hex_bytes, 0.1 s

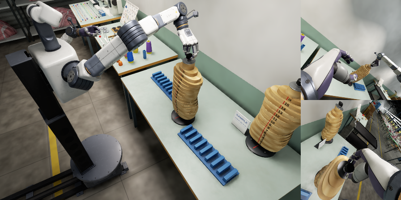R 180 503 864, 0 100 0, 48 0 -88, 35, tips 15 22 125, 24 72 125, 6 72 125, -10 43 56, -22 42 51. L -428 522 1279, 65 -1 -76, -76 8 -65, 44, tips 15 -17 125, 23 -76 126, 6 -77 125, -10 -40 66, -21 -39 59. Base. Camera 998, -4 69 72, 100 6 0

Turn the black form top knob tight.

800800800800800800A198008008008008008008008008008007F38338008007F3800800800800800800892800800800800800800800800800800800800800800800800800800
